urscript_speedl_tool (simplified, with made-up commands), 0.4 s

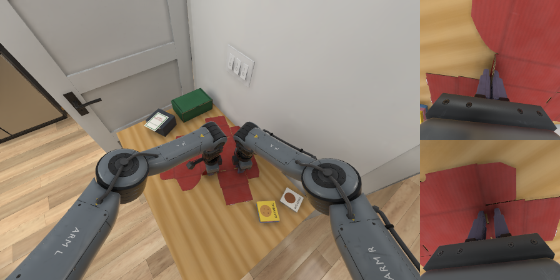R 145 756 366, 0 100 0, 22 0 -98, 21. L 3 736 339, 0 100 0, -22 0 98, 8. Base. Head 4 55. Camera 771, 0 82 58, 100 0 0

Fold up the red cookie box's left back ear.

right: speedl(in_tool([-0.001, 0.001, -0.030, 0.00, 0.00, 0.00]), a=5)
right: rq_move(196)
left: speedl(in_tool([0.002, -0.002, 0.002, 0.00, 0.00, 0.00]), a=5)
left: rq_move(255)
set_base([0.000, 0.000, 0.000])
set_head([0.00, 0.00])
